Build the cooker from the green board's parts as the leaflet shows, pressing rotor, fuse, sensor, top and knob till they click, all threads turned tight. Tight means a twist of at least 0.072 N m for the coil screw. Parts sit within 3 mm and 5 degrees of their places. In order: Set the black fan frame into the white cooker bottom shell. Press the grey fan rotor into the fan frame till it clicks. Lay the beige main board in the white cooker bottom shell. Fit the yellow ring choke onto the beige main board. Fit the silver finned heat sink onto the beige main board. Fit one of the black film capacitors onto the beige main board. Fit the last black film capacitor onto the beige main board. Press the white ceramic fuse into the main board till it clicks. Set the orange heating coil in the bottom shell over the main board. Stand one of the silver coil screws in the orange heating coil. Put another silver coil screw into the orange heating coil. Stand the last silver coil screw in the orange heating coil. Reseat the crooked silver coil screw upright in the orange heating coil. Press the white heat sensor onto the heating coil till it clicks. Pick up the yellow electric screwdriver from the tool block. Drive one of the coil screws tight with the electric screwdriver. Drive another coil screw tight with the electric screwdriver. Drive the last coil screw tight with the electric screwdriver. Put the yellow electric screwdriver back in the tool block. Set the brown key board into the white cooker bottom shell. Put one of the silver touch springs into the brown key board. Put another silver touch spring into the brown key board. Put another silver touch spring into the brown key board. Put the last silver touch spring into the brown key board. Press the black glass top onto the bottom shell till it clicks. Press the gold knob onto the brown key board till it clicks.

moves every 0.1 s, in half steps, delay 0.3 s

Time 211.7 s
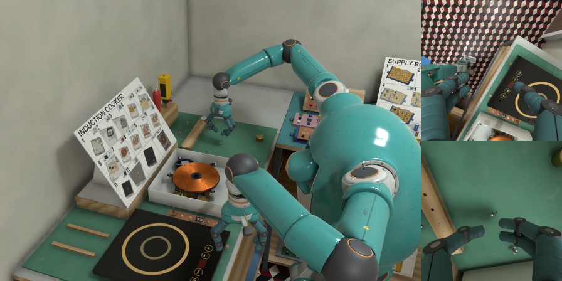C534 R510731607500600499592500460021t500481630i512518631m488519631e579650628 L518696425501600500401501489078t500548646i512453647m488453647e557643363

R503498503500406500500
R503498501500406500500
R503498501500406500500
R505498502502406499500
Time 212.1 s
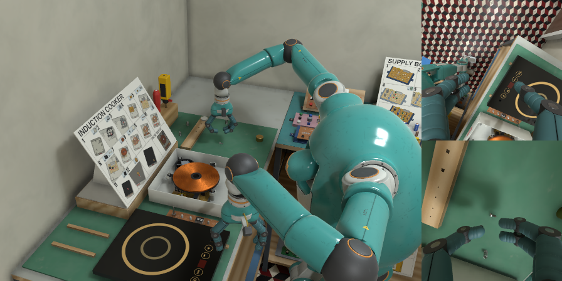C534 R511731607500600500596500528021t500481630i512518631m488519631e580650629 L518696425501600500401501489078t500548646i512453647m488453647e557643363

R505498502502408499500
R503498501500406500500
R503504501500410500500
R503516503500424500500e500500500
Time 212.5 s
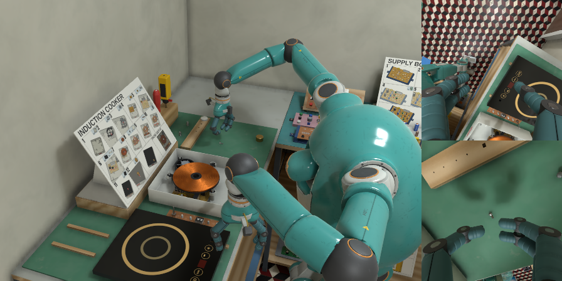C534 R512730608501600500549500587021t500481630i512518631m488519631e581650629 L518696425501600500401501489078t500548646i512453647m488453647e557643363

R503528501500442500500e496504500
R500530500501466502500e493504499
R500528500e496506500
R500512500e496508500
